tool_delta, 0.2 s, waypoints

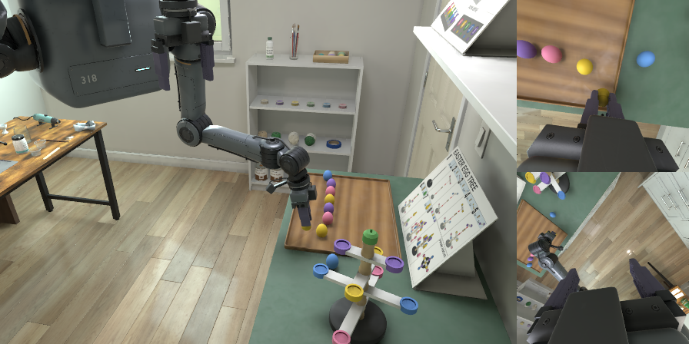R -152 215 802, 0 100 0, -76 0 -65, 94. L 141 719 998, 20 98 -5, -23 0 -97, 19. Base. Camera 816, -1 48 88, 100 1 0

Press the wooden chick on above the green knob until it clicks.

R500500500 L526532472499500504488 B500500500
